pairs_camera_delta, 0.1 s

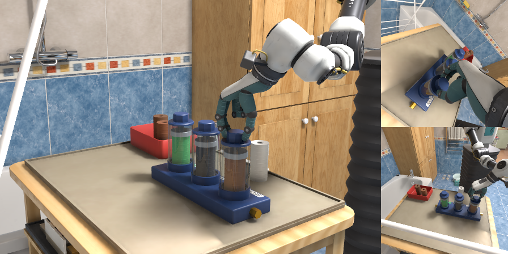R 99 13 971, 0 97 25, -73 -17 66, 31, tips 16 24 124, 24 70 125, 6 69 125, -10 40 65, -21 39 59. Base. Camera 1244, 0 -97 -25

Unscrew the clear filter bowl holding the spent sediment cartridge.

position x=+0 y=+0 z=+0 rotation rx=-0.2 ry=-16.5 rz=-4.3 grip=-18 thumb thumb_x=+7 thumb_y=+52 thumb_z=-29 index index_x=-3 index_y=-29 index_z=-11 middle middle_x=-1 middle_y=-27 middle_z=-14 ring ring_x=+0 ring_y=+0 ring_z=-3 little little_x=+1 little_y=+0 little_z=-3 | base forward=+0 left=+0 turn_left=+0.0
